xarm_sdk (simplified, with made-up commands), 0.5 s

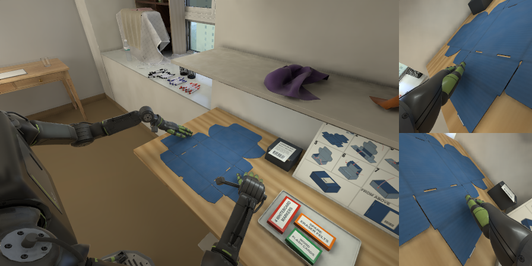R 612 -258 853, 4 2 -100, 90 42 5, 29, tips 56 104 74, 26 143 98, 4 154 101, -18 145 98, -39 121 88. L 615 212 852, 6 -2 -100, -91 42 -6, 29, tips 55 -104 74, 27 -142 99, 5 -153 101, -18 -145 98, -40 -121 88. Base. Camera 171 -451 1518, 55 57 -61, 72 -69 1
right.set_servo_cartesian([612.1, -258.3, 853.2, 177.4, 0.2, 115.1])
right.set_gripper_position(260)
right.move_thumb(55.5, 104.1, 74.0)
right.move_index(26.1, 142.6, 98.3)
right.move_middle(4.1, 154.5, 101.0)
right.move_ring(-17.8, 144.9, 97.6)
right.move_little(-39.5, 121.0, 87.8)
left.set_servo_cartesian([614.7, 211.8, 852.1, -176.5, 0.1, -114.7])
left.set_gripper_position(258)
left.move_thumb(55.4, -103.8, 74.1)
left.move_index(26.6, -142.4, 98.6)
left.move_middle(4.5, -153.5, 101.4)
left.move_ring(-17.6, -144.6, 97.7)
left.move_little(-39.6, -121.0, 87.8)
base.move(0.0, 0.0, 0.0)

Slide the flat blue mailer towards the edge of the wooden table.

right.set_servo_cartesian([592.3, -249.3, 850.0, 178.4, 0.1, 115.1])
right.set_gripper_position(249)
right.move_thumb(56.3, 104.1, 74.4)
right.move_index(28.1, 144.3, 94.4)
right.move_middle(5.1, 153.5, 102.0)
right.move_ring(-17.8, 144.6, 98.2)
right.move_little(-39.8, 122.5, 85.3)
left.set_servo_cartesian([594.4, 204.8, 850.8, -177.4, 0.1, -114.7])
left.set_gripper_position(261)
left.move_index(26.9, -142.8, 95.0)
left.move_middle(4.4, -152.4, 103.4)
left.move_ring(-17.3, -144.1, 97.9)
left.move_little(-40.1, -123.0, 85.0)
base.move(0.1, -0.2, 0.0)
